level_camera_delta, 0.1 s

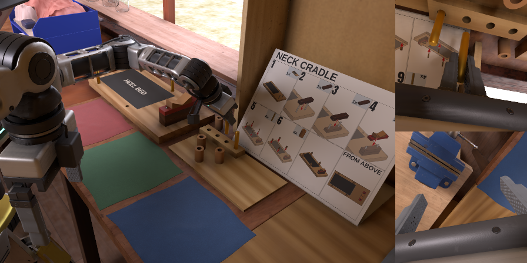R -191 362 358, 0 100 0, 8 0 100, 110. L 95 527 852, 45 82 35, -62 0 79, 11. Base. Camera 1517, 1 56 83, 100 -1 0

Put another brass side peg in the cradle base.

R500500500 L497485502500500500489 B500500500
